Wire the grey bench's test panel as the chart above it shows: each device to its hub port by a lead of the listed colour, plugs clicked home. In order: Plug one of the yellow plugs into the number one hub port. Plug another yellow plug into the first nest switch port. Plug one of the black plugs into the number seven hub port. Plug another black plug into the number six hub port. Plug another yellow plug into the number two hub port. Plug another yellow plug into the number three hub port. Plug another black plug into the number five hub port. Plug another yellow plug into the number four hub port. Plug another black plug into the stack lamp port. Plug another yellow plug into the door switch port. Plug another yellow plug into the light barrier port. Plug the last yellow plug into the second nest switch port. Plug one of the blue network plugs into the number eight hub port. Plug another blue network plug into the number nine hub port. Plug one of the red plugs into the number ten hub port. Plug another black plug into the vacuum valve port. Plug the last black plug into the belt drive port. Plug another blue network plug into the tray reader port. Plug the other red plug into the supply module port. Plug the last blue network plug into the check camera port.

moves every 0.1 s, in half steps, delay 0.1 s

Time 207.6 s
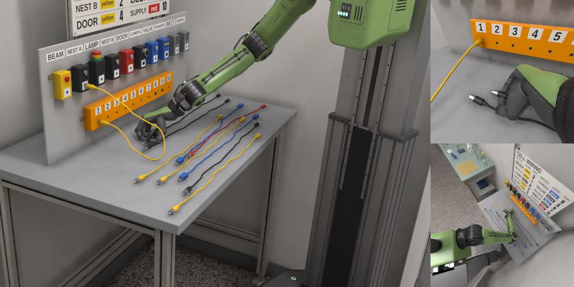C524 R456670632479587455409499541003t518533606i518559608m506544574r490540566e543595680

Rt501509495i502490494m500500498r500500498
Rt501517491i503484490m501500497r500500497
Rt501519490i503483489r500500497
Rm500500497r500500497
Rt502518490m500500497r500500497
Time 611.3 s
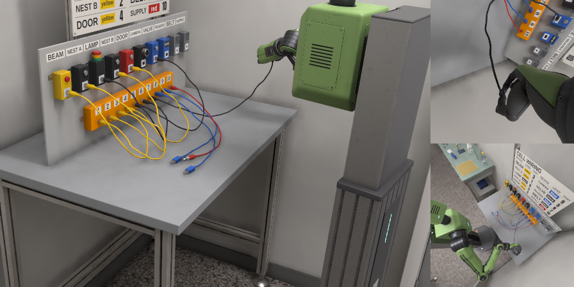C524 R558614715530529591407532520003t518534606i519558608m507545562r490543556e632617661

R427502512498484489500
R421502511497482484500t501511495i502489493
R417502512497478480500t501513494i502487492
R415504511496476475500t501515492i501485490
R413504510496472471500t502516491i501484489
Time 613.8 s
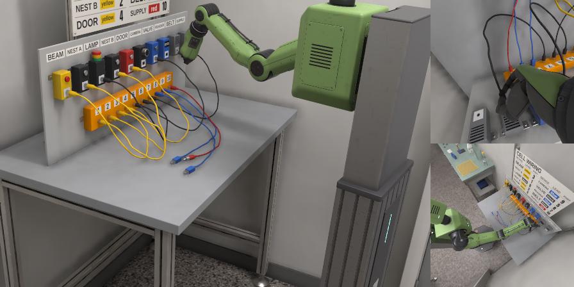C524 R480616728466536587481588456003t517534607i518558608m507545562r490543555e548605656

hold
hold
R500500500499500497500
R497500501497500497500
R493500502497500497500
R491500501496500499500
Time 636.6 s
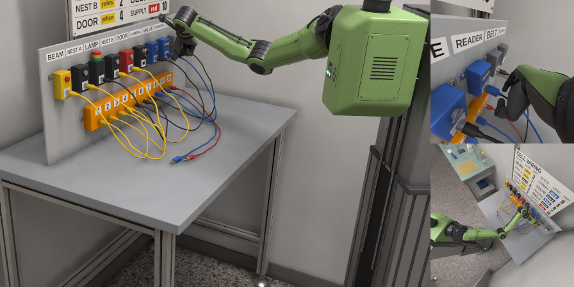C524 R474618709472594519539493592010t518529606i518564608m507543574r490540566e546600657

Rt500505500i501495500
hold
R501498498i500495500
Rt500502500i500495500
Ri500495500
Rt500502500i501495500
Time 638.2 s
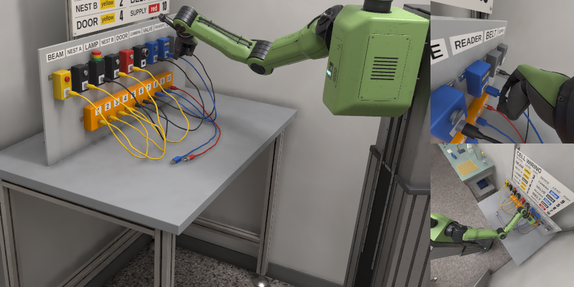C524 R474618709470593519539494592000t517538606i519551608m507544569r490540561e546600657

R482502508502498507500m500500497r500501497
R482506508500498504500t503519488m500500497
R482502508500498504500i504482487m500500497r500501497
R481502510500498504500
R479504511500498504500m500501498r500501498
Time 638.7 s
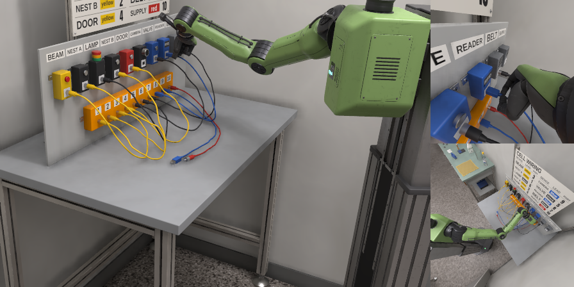C524 R472618710466592520538494592000t515538606i519552608m507544565r490542557e545600656

R481504510
R488504504498498499500
R496504499498500495500m500501499r500501500
R499504497498500493500t506515491i504485488m499500500r500500501
Rt505505498i501496495m499499505r500499505
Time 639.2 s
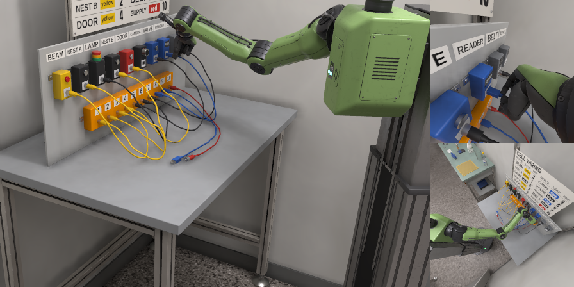C524 R472618710467592520539494592000t514538605i519552608m507545563r490543556e545599656

Rt504495502i499508499m500497507r500497507
R498502499t504491502i499512500m500499506r500499506
Rt503490501i499512500r500499506
Rt501494500i499508500m500500502
Rt500499500i500502500m500500504
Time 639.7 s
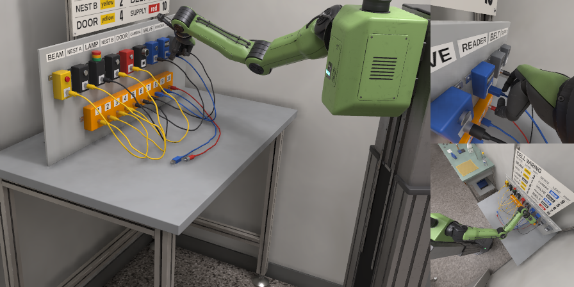C524 R471618710468593519538494592011t518529606i518566608m506543571r490540566e545600656

Ri500499500
hold
hold
R508488496503500499500
R517474489505500498500
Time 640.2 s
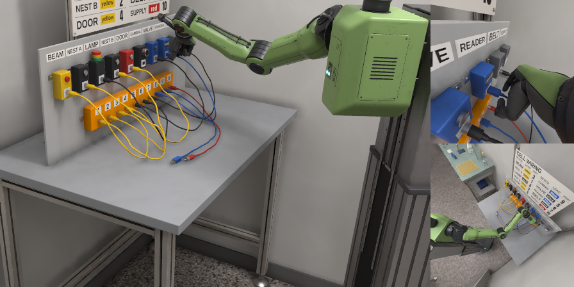C524 R473617710469593521538492592010t518530607i518565608m506543574r490540566e546599657

R530462481511498493500
R539460474515494488500
R545472459518484479500
R546488445522474474500t500499500i500501500
R539506429524464470500
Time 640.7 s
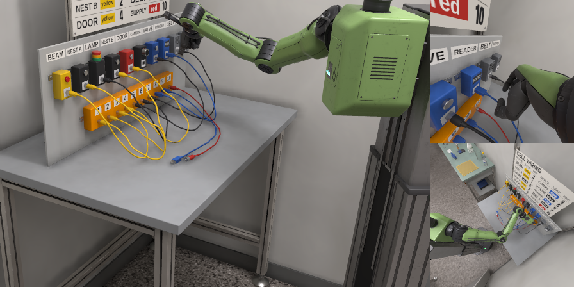C524 R482610702478593531527475593010t518529607i518565608m506543574r490540566e555600662

R528518423522456470500
R519528420519452471500
R513536418516448474500
R512542415513448475500
R510548414509446476500
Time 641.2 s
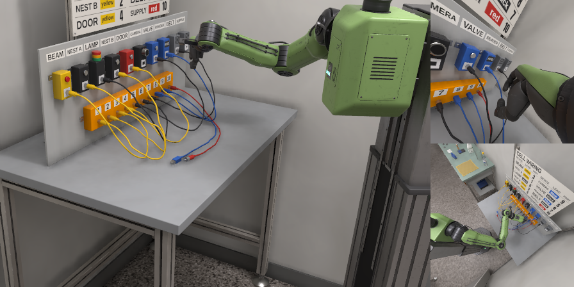C524 R488617682485591539479459589011t518529607i518566608m506543574r490540566e569603665

R508554414506446477500
R508562414504444478500
R509570418501446481500
R511574423498450482500
R511570436497460486500
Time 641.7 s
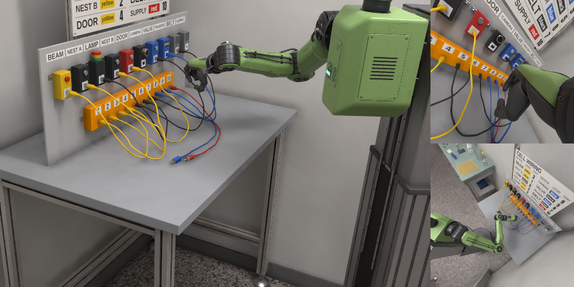C524 R491633661484592535434464566011t518529607i518566608m506543574r490540566e580608664

R511562448495468490500
R508550462495478492500
R505536474496486494500
R503518486496492499500
hold
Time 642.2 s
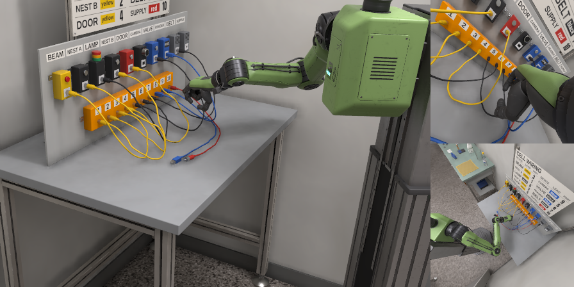C524 R493644653484594529421470554011t518529607i518566608m506543574r490540566e585612661

R501502498
hold
hold
R498492499e499496497
R500478500e499482497
R500462500e498464499
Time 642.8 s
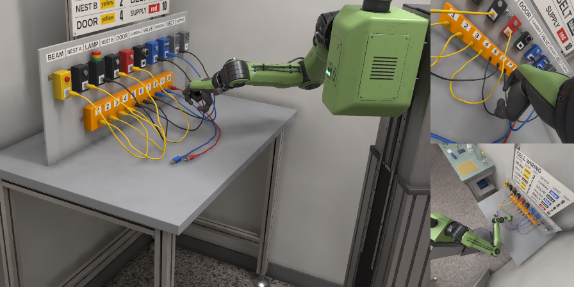C524 R493643652484594529421470554011t518529607i518566608m506543574r490540566e586610661

R502450501e497454501
R500440500e497450503
R500440500e495450502
R500448500e497452501
R501450503e500452500
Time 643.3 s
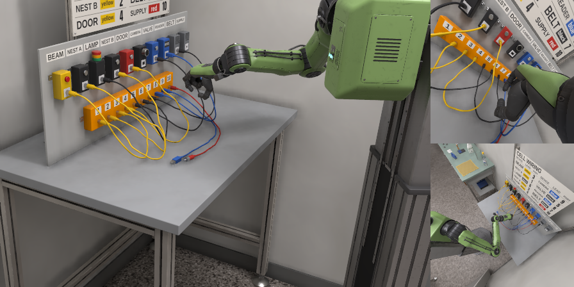C524 R493630652484594530421469554011t518529607i518566608m506543574r490540566e585598661

R501452503e500454500
R502452501e500454500
R500452500e500454500
R500456500e501456498
R500468500e503462497
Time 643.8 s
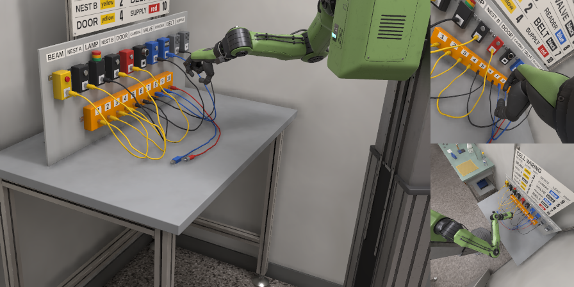C524 R493617652484594530421469554011t518529607i518566608m506543574r490540566e585585661

hold
R502496501
R500500500
hold
hold
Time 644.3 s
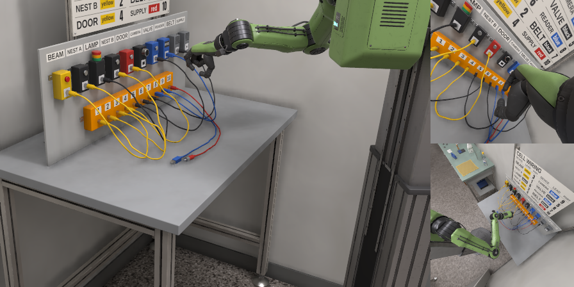C524 R493615652484594529421470554011t518529607i518566608m506543574r490540566e586583661

hold
B507500500
B522500499
B536500498
R487504500501500498500 B542500498
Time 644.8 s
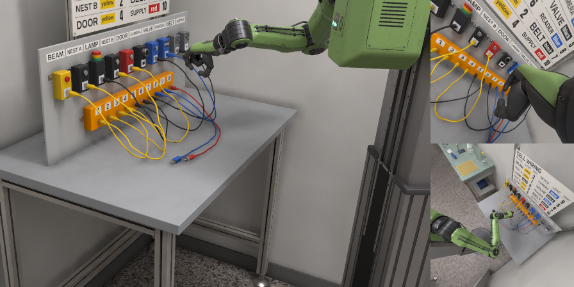C524 R489614652483594529421469554011t518529607i518566608m506543574r490540566e578582661

B536500499
B521500499
B506500492
B499500476
R513494500 B499500458
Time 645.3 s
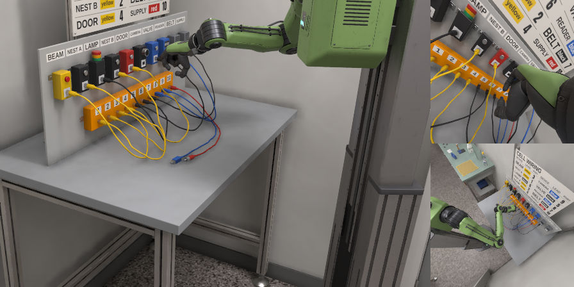C524 R476615653485594530422470555011t518529607i518566608m506543574r490540566e571583660

B500500448
R495504502 B500500450
R497502501 B500500462
R503498499 B500500481
R501496496
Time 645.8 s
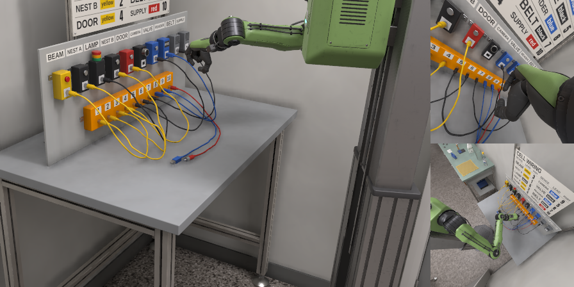C524 R495615670489594531432470567011t518529607i518566608m506543574r490540566e588582662

R495498496
hold
hold
hold
hold
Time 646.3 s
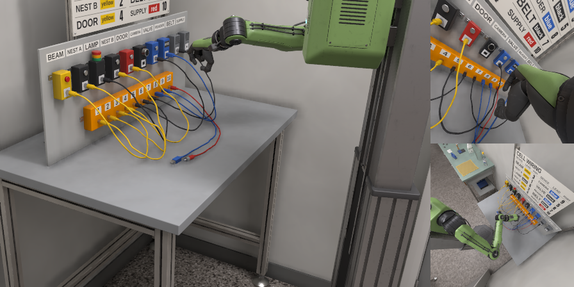C524 R494615669489594531431470566011t518529607i518566608m506543574r490540566e587583662

hold
hold
hold
hold
R502506488498496499500
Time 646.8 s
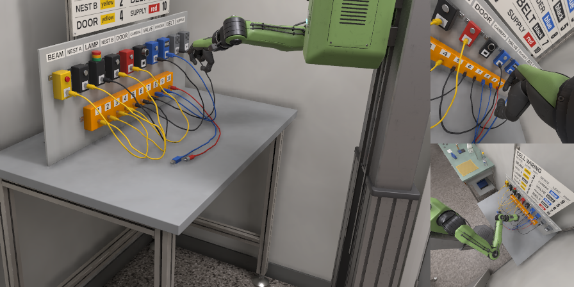C524 R494614669489594531431470566011t518529607i518566608m506543574r490540566e587583662

R505512474496490499500
R508520456494484500500
R511526442491480501500
R515536425487476501500
R519544413482474502500
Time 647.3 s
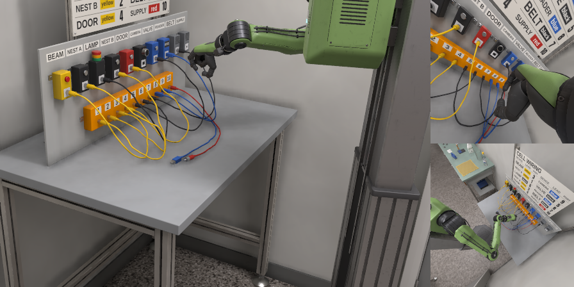C524 R496619659486596525424473559011t518529607i518566608m506543574r490540566e593586659

R522550401477474504500
R522556393472476507500
R521562392466482511500
R517570396463490514500
R509582405461500513500
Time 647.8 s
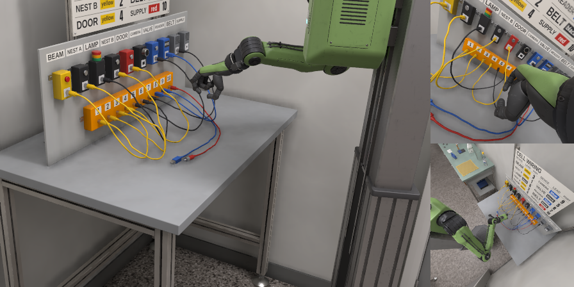C524 R500633633476597499415480548011t518529607i518566608m506543574r490540566e605598640

R502592413459508513500
R495594428462514510500
R489590443467516507500
R484576458476512506500
R484562468483510505500
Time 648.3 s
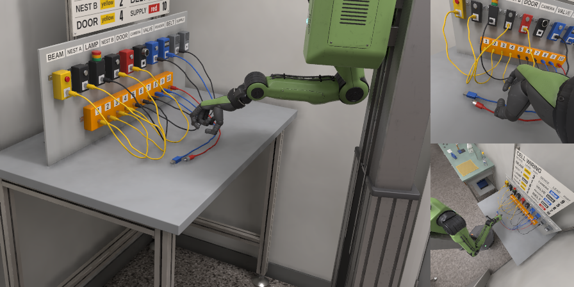C524 R498655613466590472421489561011t518529607i518566608m506543574r490540566e608610613

R487544478489506502500
R491530484494504500500
R495514492
hold
hold
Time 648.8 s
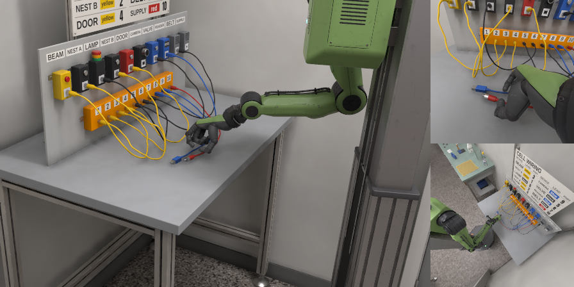C524 R495663609464587467424492564011t518529607i518566608m506543574r490540566e605612607

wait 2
R494506493498500499500t500502499i500499499
R487514484t500506498i500495498m500500498r500500498
R482524479496500499500t500502499i500498499m500501500r500500499
R482528480t501506498i501495498m500500498r500500498
R488526487498500499500t500497501i500501501m500500501r500500501
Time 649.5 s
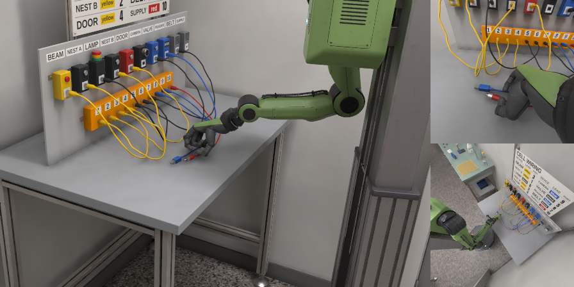C524 R492668605464587466424494565006t518533605i518563606m506543573r490540565e601614603

R496522494499500497500t500501500i500497500m499500500r500501500
R499512497t499497502i499502502m500500502r500500501
Rr500500501
Rt499497502
Rt499502502i500497501
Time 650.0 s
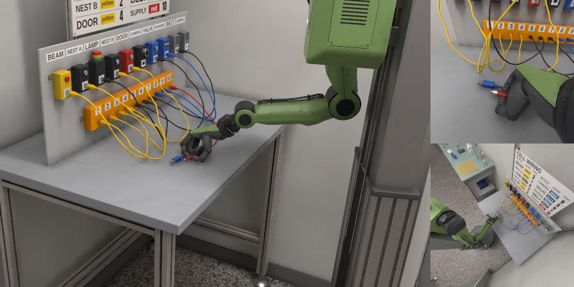C524 R491670605465587465424495565005t518533605i518563607m506543574r490540566e599614601

Ri500496501
Rt500503501i501495500
Rt499501501i500499500
Rt500505497i501493496m500500499r500500499
Rt501512494i503486492m500500497r500500497
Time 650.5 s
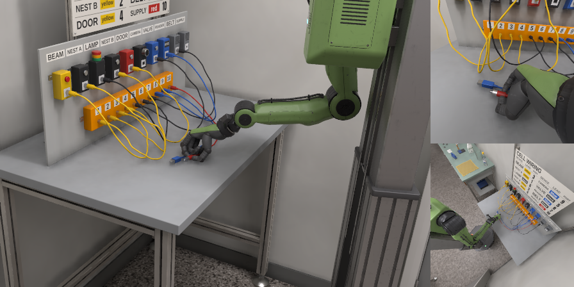C524 R492670604465587465424495565002t518535606i518560608m506543574r490540566e600614601

Rt502517490i504482489
R502506501m500500497r500500497
Rm500500497r500500497
Rt501517491i503483490m500500497
Rm500500497r500500497
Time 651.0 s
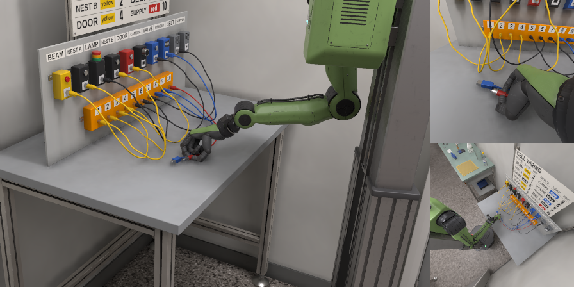C524 R491670604465587465424495565000t519536605i518559607m506543570r490540562e599614601

R502504501
R502492501500500500500i504482489m500500497r500501497
R504476501
R510456508499502502500t501515491i503483490m500500497r500501498
R520440516501502503500t501511494i503487493m500500497r500501498
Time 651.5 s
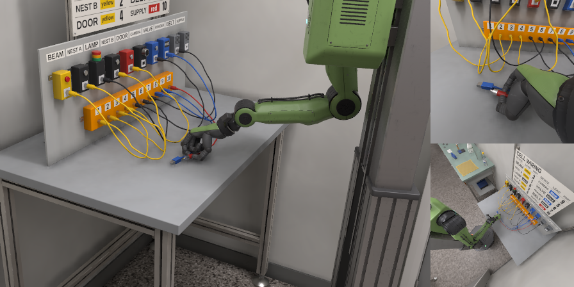C524 R492667605465587465424495565000t518536606i518559608m507543566r490541558e602614603

R531426531504502501500t500507497i501491496r500501498
R536416547508500501500t500507496m500501498
R533408566516496497500t501509495i499490495m500502499r500501499
R527406578524494492500t501511494i502488493
R521414589531494486500t502513493i503487492
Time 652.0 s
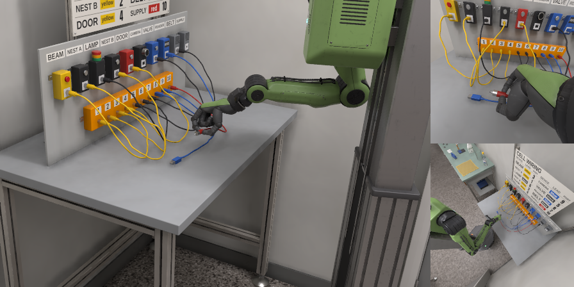C524 R500646617465589472423490563001t517535606i519558608m507545562r490543556e610604626

R517426598536498483500t502515492i503485491
R514438607537506480500t502517490i504484489
R511448615537514480500t502518489i504482488
R509456621535524481500
R508464622533530485500
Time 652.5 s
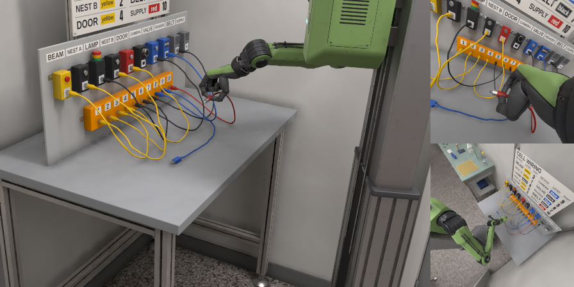C524 R505630644480598502424483563001t518536606i518558608m507545562r490543555e602582658

R505470624530536488500
R502474627526540493500
R501478630522544499500
R500480632518546504500
R499484634516548508500
